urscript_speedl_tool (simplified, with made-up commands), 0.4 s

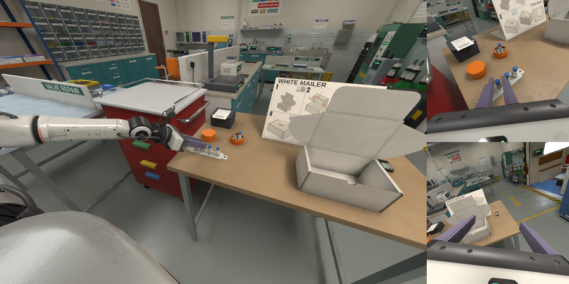R 491 98 -28, 44 38 81, 72 39 -57, 128. L -51 376 507, 67 57 47, 57 0 -82, 23. Base. Head 35 36. Camera 427, 0 59 81, 100 0 0

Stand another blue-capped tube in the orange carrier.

right: speedl(in_tool([0.000, 0.000, 0.000, 0.00, 0.00, 0.00]), a=5)
right: rq_move(0)
left: speedl(in_tool([-0.001, -0.003, 0.000, 0.00, 0.00, 0.00]), a=5)
left: rq_move(236)
set_base([0.000, 0.000, 0.000])
set_head([0.00, 0.00])
